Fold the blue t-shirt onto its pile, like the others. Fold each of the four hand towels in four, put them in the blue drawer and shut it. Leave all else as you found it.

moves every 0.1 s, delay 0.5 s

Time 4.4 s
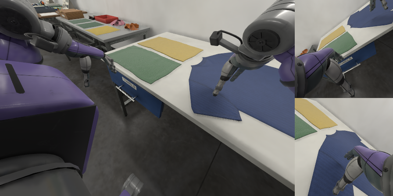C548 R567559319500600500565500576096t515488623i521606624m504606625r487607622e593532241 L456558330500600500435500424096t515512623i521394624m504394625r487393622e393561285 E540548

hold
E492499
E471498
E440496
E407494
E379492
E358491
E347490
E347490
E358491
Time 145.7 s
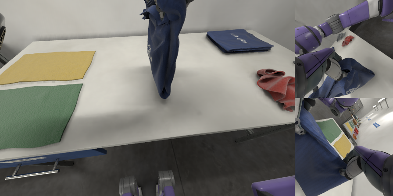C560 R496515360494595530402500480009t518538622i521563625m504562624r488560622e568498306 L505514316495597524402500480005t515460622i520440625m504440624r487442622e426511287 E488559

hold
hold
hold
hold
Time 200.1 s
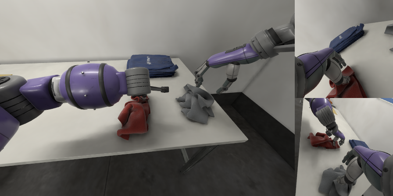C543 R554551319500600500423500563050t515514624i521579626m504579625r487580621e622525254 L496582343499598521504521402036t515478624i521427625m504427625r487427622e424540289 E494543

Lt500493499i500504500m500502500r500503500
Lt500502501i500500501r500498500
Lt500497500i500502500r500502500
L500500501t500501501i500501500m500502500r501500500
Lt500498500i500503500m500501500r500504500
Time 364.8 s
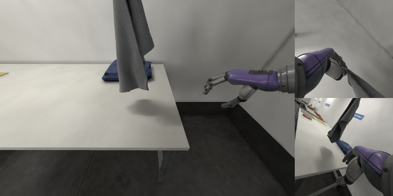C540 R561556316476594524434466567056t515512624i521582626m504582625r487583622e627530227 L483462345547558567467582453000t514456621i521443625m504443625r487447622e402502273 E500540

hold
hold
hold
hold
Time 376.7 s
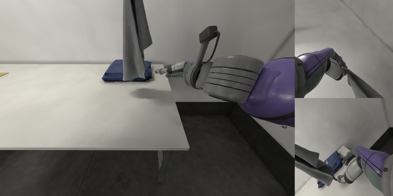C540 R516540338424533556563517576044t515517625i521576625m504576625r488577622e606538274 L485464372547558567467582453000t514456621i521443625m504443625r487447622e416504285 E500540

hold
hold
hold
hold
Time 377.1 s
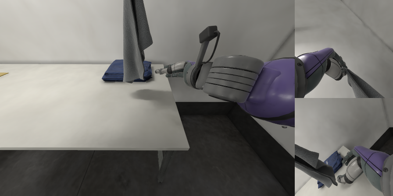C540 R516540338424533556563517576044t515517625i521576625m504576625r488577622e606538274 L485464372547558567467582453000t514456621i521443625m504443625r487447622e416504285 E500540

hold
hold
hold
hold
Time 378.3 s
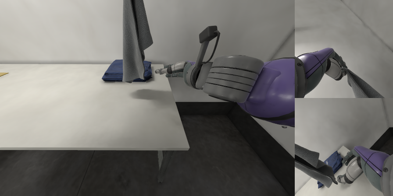C540 R516540338424533555563517576044t515517625i521576625m504576625r488577622e606538274 L485464372547558567467582453000t514456621i521443625m504443625r487447622e416504285 E500540

hold
hold
hold
hold
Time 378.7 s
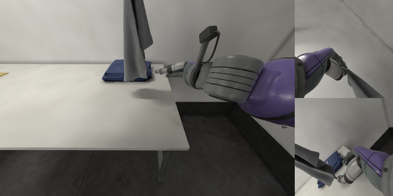C540 R516540338424533556563517576044t515517625i521576625m504576625r488577622e606538274 L485464372547558567467582453000t514456621i521443625m504443625r487447622e416504285 E500540

R494502502t500499500i500502500m500501500r500501500
R489504503500501500500t500497500i500503500m500503500r500502500
R486505504r500503500
R486504504500501500500i500502500e485509513
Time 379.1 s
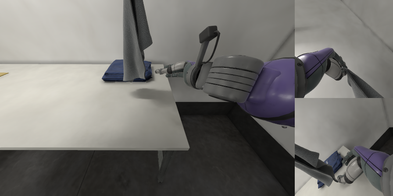C540 R516540338424533556563517576044t515517625i521576625m504576625r488577622e606538274 L485464372547558567467582453000t514456621i521443625m504443625r487447622e416504285 E500540

R487504504t500498500i500502500m500502500r500503500e483514513 Le498497498
R486505504501502500500t500498500i500502500m500502500e482518512
R486504504t500497500i500503500m500503500r500503500e481519511
R487505505e481518509
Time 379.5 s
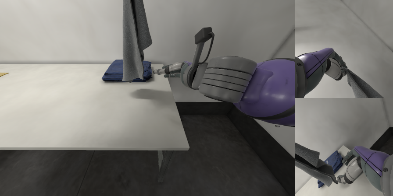C540 R513541338424533556563517576047t515516625i521578625m504578626r488578622e603539277 L485464372547558567467582453000t514456621i521443625m504443625r487447622e416504285 E500540

R488505506500501500500r500501500e485513508
R489505508
R489506508
R489505508
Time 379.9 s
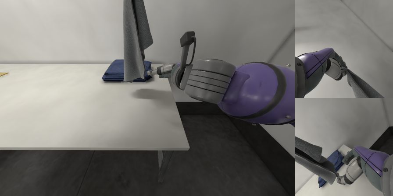C540 R507543340425533558565517574052t515513625i521580625m504581626r488581622e595546282 L485464372547557567467582453000t514456621i521443625m504443625r487447622e416503284 E500540

R489504508
R490504509
R489505508
R490505508
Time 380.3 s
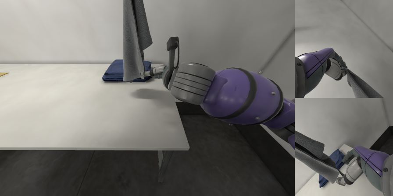C540 R502545343426533558565516574056t515512625i521582625m504582626r487583622e589550285 L485464372547558567467582453000t514456621i521443625m504443625r487447622e416503284 E500540

R494503505
Re497504500
hold
hold
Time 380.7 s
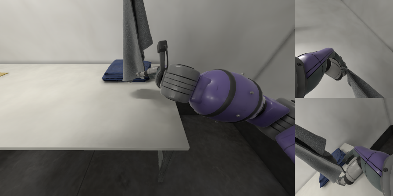C540 R497547347426533558565516574056t515512625i521582625m504582626r487583622e585551288 L485464372547558567467582453000t514456621i521443625m504443625r487447622e416503284 E500540

hold
Rt500503500i500497500m500497500r500497500
Rt500504500i500498500m500499500
Rt501511499i500494499m500497499r500497500
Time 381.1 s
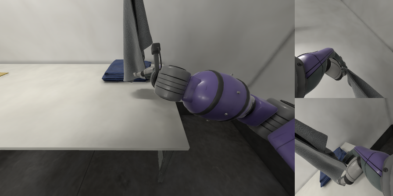C540 R495548349426533558565516574056t515512625i521582625m504582626r487583622e583553288 L485464372547558567467582453000t514456621i521443625m504443625r487447622e416503284 E500540

Rt500503500i500498500m500499500
Rt500507499i500495500m500496500r500496500
Rt499499500i500498500m500498500r500497500
Rt500502500m500499500r500497500
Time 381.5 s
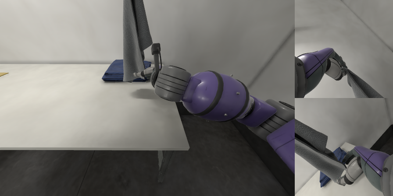C540 R495548349426533558565516574052t515513625i521580625m504581626r488581622e583553288 L485464372547558567467582453000t514456621i521443625m504443625r487447622e416503284 E500540

Rt500508499i500495499m500498499
Rt500502500i500497500m500495500r500496500
Rr500496500
Ri500499501m500496501
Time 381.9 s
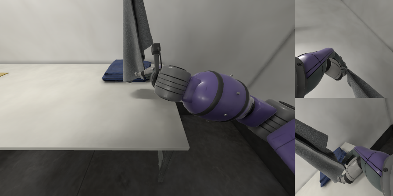C540 R495548349426533558565516574041t515520624i521575625m504578625r488577622e583553288 L485464372547558567467582453000t514456621i521443625m504443625r487447622e416503284 E500540

Rt500503500i500499500m500501500
Rt500501500m500498500r500497500
Ri500499500m500499500r500496500
Rt500506499i500496499m500496499
Rt500501500i500499500m500498500
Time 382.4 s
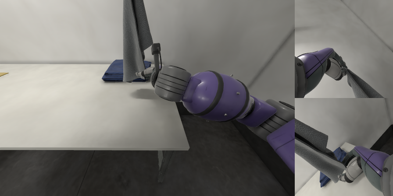C540 R495548349426533558565516574035t515522624i521572625m504573625r488573622e583553288 L485464372547558567467582453000t514456621i521443625m504443625r487447622e416503284 E500540

Rt500503500i500499500
Rt501509498i500495499m500497499
Rt500499500i500501500m499500500
Rt500506499i500497500m500497500
Rt499497502i500501501m500499501r500497500
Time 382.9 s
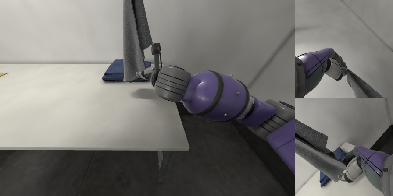C540 R495548349426533558565516574028t515527624i521569625m504570625r488569622e583553288 L485464372547558567467582453000t514456621i521443625m504443625r487447622e416503284 E500540

Ri500497500m500496500
Rt500497501i500501500m500499500
Rt501506498i500496499m500497499
Rt500503500i500499501m500498500r500497500
Rt500503500i500497500m500496500r500496500
Ri500498501
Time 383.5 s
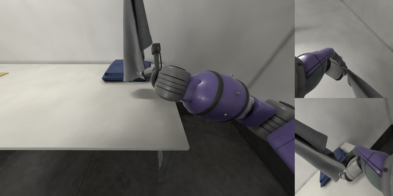C540 R495548349426533558565516574022t515530624i521567625m504568625r488567622e583553288 L485464372547558567467582453000t514456621i521443625m504443625r487447622e416503284 E500540

Rt500502500i500498500m500499500
Rt501509497i500495498m500498499
Rt500501500i500499500m500500501
Rt500504499i500497499m500498500r500497500
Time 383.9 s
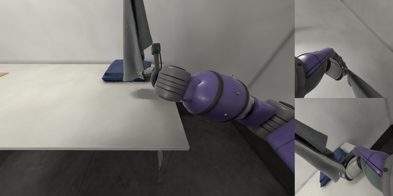C540 R495548349426533558565516574017t515532624i521565625m504564625r488564622e583553288 L485464372547558567467582453000t514456621i521443625m504443625r487447622e416503284 E500540

Rt499497502i500501501m500499501
Rt499500501i500497501m500496500r500497500
Ri500498501
Rt500502500i500499500m500499500r500497500
Rt501511497i500495498m500497499r500495500
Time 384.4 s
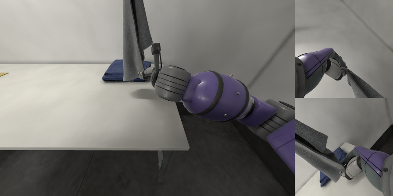C540 R495548349426533558565516574010t516536623i521561625m504562625r488561622e583553288 L485464372547558567467582453000t514456621i521443625m504443625r487447622e416503284 E500540

Rt502517494i500492497m500495498
Rt502519492i499490496m500494497
Rm500495498
Rt502516493
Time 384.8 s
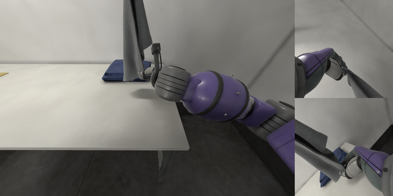C540 R495548349426533558565516574007t515536624i521559626m504558625r488558622e583553288 L485464372547558567467582453000t514456621i521443625m504443625r487447622e416503284 E500540

hold
Ri500490497m501495498
Rr500499500
hold
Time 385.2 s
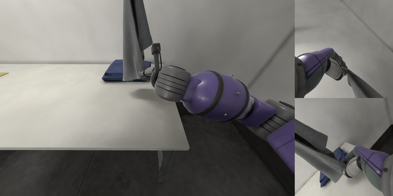C540 R495548349426533558565516574000t515543623i520557624m504556624r488554622e583553288 L485464372547558567467582453000t514456621i521443625m504443625r487447622e416503284 E500540

hold
hold
hold
hold
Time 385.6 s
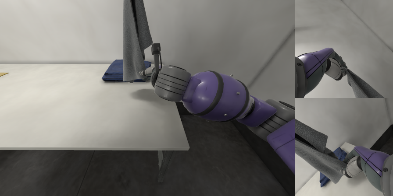C540 R495548349426533558565516574000t516543623i521557625m504556625r488554622e583553288 L485464372547558567467582453000t514456621i521443625m504443625r487447622e416503284 E500540

hold
hold
hold
Rt502516493
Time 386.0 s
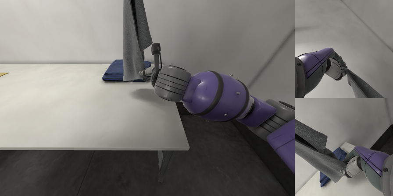C540 R495548349426533558565516574000t516542623i521557625m504556625r488553622e583553288 L485464372547558567467582453000t514456621i521443625m504443625r487447622e416503284 E500540

hold
Rm500495498
hold
hold
hold
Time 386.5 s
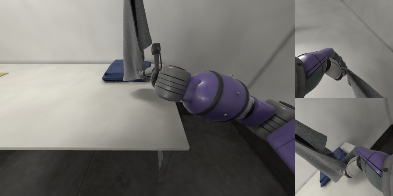C540 R495548349426533558565516574000t516542623i521557625m504556625r488553622e583553288 L485464372547558567467582453000t514456621i521443625m504443625r487447622e416503284 E500540

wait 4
R506499502501499496500 L495502501500499500500
R512498503502497492500 L489504501499498500500
R515497504502497491500 L486506502498497501500
R515496504502497491500 L486507502498497501500
R514496505502497491500 L488507501498497501500
R513496505502497490500 L487507501498497501500
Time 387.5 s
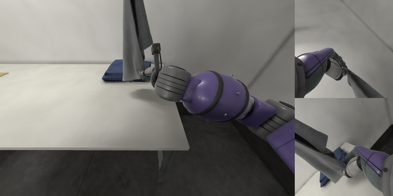C540 R495548349426533558565516574000t516542623i521557625m504556625r488553622e584552288 L485464372547558567467582453000t514456621i521443625m504443625r487447622e415503284 E500540

R513495505502497491500 L488507501498497501500
R514494505502497491500e512487495 L488509501
R513494505502496491500 L488509501499498500500
R513494505502496491500 L488508501498497500500
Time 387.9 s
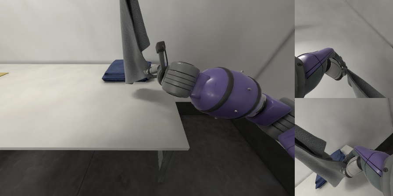C540 R501547350428540557564506577000t516542623i521557625m504556625r488553622e588550286 L480467372544559567468581450000t514456621i521443625m504443625r487447622e413504283 E500540

R512494505502497491500 L489508501498497501500
R512494505502497491500 L489508501498497501500
R513494505502497490500 L489509501498497501500
R512494505502497491500 L490509501498498501500
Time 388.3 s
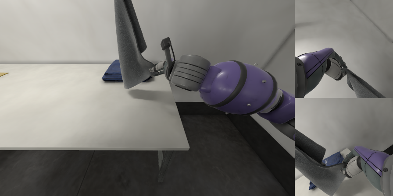C540 R508545352432549554560494580000t516542623i521557625m504556625r488553622e594544283 L474471373540562568469579447000t514456621i521443625m504443625r487447622e409506281 E500540

R512493505502497491500 L489510501498498501500
R512493506502497491500 L489510501499497501500
R510493505503497491500e507489495 L490510500499497501500
R511492506503497491500 L490511500498497501500
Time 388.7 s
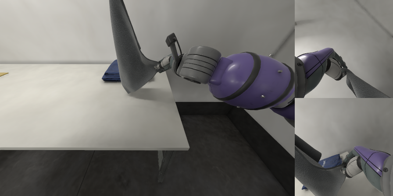C540 R513543355437557553554484583000t516542623i521557625m504556625r488553622e598540281 L469474373537564568471577443000t514456621i521443625m504443625r487447622e407507280 E500540

R510491506502497491500 L491511500498497500500
R510492506502497490500 L491512500498497500500
R510491505502497490500 L491512500498498501500
R510490506502497491500 L492512500498498501500
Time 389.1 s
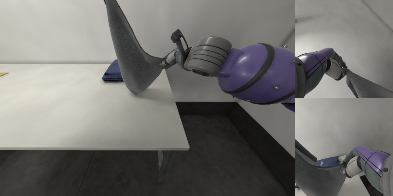C540 R518541357442563552547474584000t516542623i521557625m504555625r488553622e600536279 L464479374533566568472575441000t514456621i521443625m504443625r487447622e404509278 E500540

R509490506502497491500 L492513500498497501500
R508491506502497491500 L493513500499497501500e494502495
R507491506502497491500 L494513500499498501500e494503495
R507490506502497491500 L493512500498498500500e495503496
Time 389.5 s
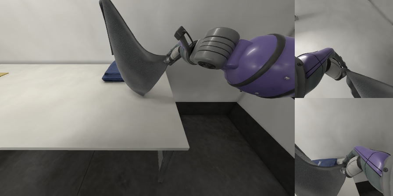C540 R522538359448569551540466585000t516542623i521557625m504555625r488553622e602534279 L461483374530567567474574438000t514456621i521443625m504443625r487447622e402511277 E500540

R506489506503496491500 L494513500498497500500
R507489506503497491500 L495514500498497501500
R506489506502497491500t501516493 L495515499498497501500
R505489506502497491500 L495514499498497501500
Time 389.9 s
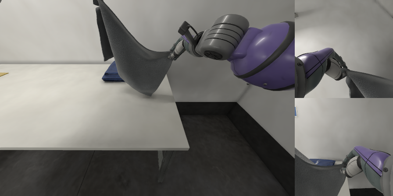C540 R527534362457574551530458586000t516543623i521557625m504555625r488553622e603529278 L457490374526569567476572435000t514456621i521443625m504443625r487447622e399513275 E500540

R504489506502497491500i500490496 L495514500
R505489507502497491500 L497514500498498501500
R504489507502497491500 L497515499498497501500
R504488506503497491500i499490496e498488501 L497515499498497501500
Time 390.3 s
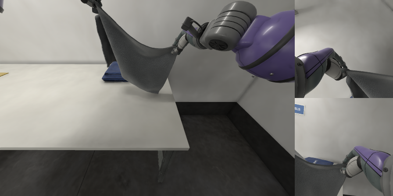C540 R530529365465578552520452585000t516543623i521557625m504555625r488553622e602526278 L454495374523572566478570432000t514456621i521443625m504443625r487447622e397515273 E500540

R503488506503497491500 L497515499498497501500
R502488506502497491500 L499515499
R502489507502497491500 L499516500499497500500
R502488507502497491500 L499516500498497500500
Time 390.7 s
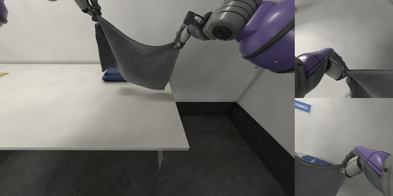C540 R532525367472580553510448585000t517543623i521557625m504556625r488553622e602523278 L452501374520573565479568430000t514456621i521443625m504443625r487447622e396516273 E500540

R501488506502497490500 L500516499498497501500i499511496
R500489505502497491500 L500514499498498501500
R500493504502498495500 L500509499
L500503500500499500500r500501500
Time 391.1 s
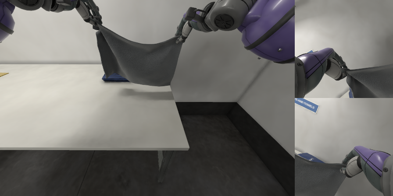C540 R534520370481582555498444583000t517543623i521557625m504555625r488553622e600518279 L451508373517575564481566427000t514456621i521443625m504443625r487447622e394519272 E500540

R501500500500500500500
hold
R500500500
hold
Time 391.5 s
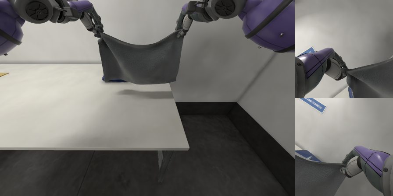C540 R535515373490582556487443581000t517543623i521557625m504555625r488553622e597515280 L451515373514577563484564425000t514456621i521443625m504443625r487447622e394521272 E500540

hold
B500501500
B500503500
B500506500
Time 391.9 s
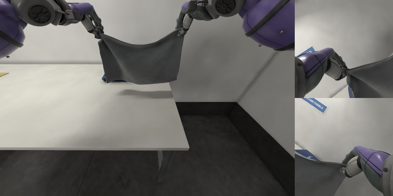C540 R535515373490582557486443581000t517543623i521557625m504555625r488553622e597515280 L451515373513576563484564425000t514456621i521443625m504443625r487448622e394521272 E500540

B500509500
B500511500
B500514500
B500516500
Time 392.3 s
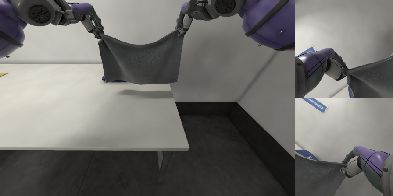C540 R535515373490582557486443581000t517543623i521557625m504555625r488553622e597515280 L451515373513576563484564425000t514456621i521443625m504443625r487448622e393521272 E500540

B500518500
B501520500
B501523500
B500525500
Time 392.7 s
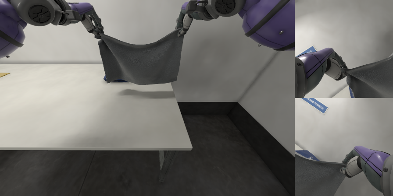C540 R535515373490582557486443581000t517543623i521557625m504555625r488553622e597515280 L451515373513576563484564425000t514456621i521443625m504443625r487448622e393521272 E500540

B500528501
R499499499 B500529501
B500530500
B500532500
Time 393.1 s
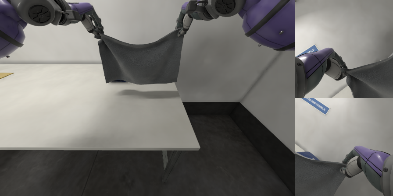C540 R535515373490582557486443581000t517543623i521557625m504555625r488553622e596515280 L451515373513576563484564425000t514456621i521443625m504443625r487448622e392521272 E500540

B501534500
B501536500
B501537500
B500537500
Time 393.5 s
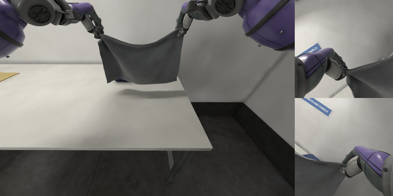C540 R535515373490582557486443581000t517543623i521557625m504555625r488553622e596515280 L451515373513576563484564425000t514456621i521443625m504443625r487448622e392521272 E500540

B500539500
B500539501
B501540501
B501540500
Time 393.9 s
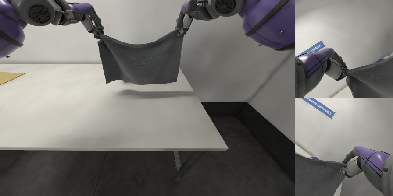C540 R535515373490582557486443581000t517543623i521557625m504555625r488553622e596515280 L451515373513577563484564425000t514456621i521443625m504443625r487448622e392521272 E500540

B500541500
B500541500
B500542500
B501541500
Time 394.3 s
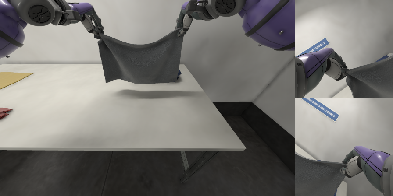C540 R535515373490582557486443581000t517543623i521557625m504555625r488553622e595515280 L451515373513576563484564425000t514456621i521443625m504443625r487448622e392521272 E500540

B501539501
L502500500 B501540501
B500539500
B500539500
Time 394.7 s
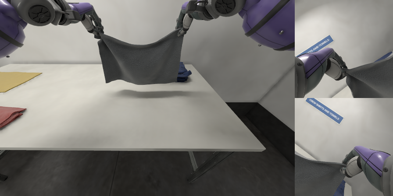C540 R535515373490582557486443581000t517543623i521557625m504555625r488553622e595515280 L451515373513576563484564425000t514456621i521443625m504443625r487448622e391521272 E500540

B500538500
B500536500
B501534500
B501533500
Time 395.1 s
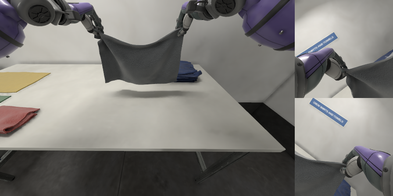C540 R535515373490582557486443581000t517543623i521557625m504555625r488553622e595515280 L451515373513576563484564425000t514456621i521443625m504443625r487448622e391521272 E500540

B500531500
B500530500
B500528501
B500526501
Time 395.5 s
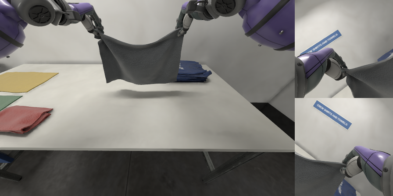C540 R535515373490582557486443581000t517543623i521557625m504555625r488553622e596515280 L451515373513577563484564425000t514456621i521443625m504443625r487448622e392522272 E500540

B500524500
B501522500
B501520500
B500517500
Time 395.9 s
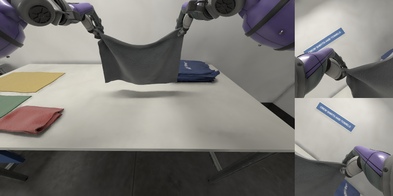C540 R535515373490582557486443581000t517543623i521557625m504555625r488553622e596515280 L451515373513576563484564425000t514456621i521443625m504443625r487448622e392522272 E500540

B500515500
B500512500
B500510500
B500507500
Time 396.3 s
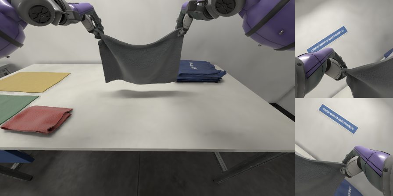C540 R535515373490582557486443581000t517543623i521557625m504555625r488553622e596515280 L451515373513576563484564425000t514456621i521443625m504443625r487448622e393522272 E500540

B500505500
hold
hold
hold
